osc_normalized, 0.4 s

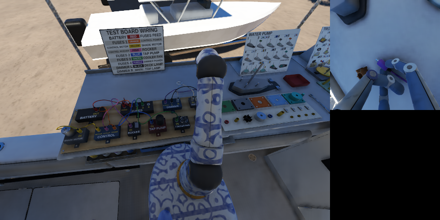R 626 -267 28, 9 -45 -89, -16 87 -46, 19, tips 0 28 101, 12 2 144, -12 2 145. Base. Head -8 55. Camera 12 141 650, 57 -8 -82, -14 -99 0

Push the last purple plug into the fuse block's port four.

[0.129, 0.235, 0.358, 0.359, -0.009, -0.606, 0.78, 0.000, 0.000, 0.000, 0.000, 0.000, 0.000, 0.000, 0.000, 0.000, 0.000, 0.000, 0.000, 0.000, 0.000]
